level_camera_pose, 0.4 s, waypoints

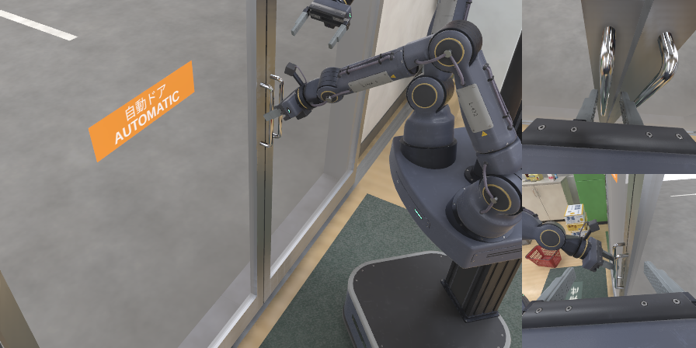R 147 652 1342, -54 43 -73, -81 -4 58, 110. L 36 823 1220, -65 64 41, 54 0 84, 35. Camera 1789, 0 65 76, 100 0 0
R537663586446543427419496558110 L509706555435564541554500584035

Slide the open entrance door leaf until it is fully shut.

R536663585446543427418496558110 L509705553435564541554500584035
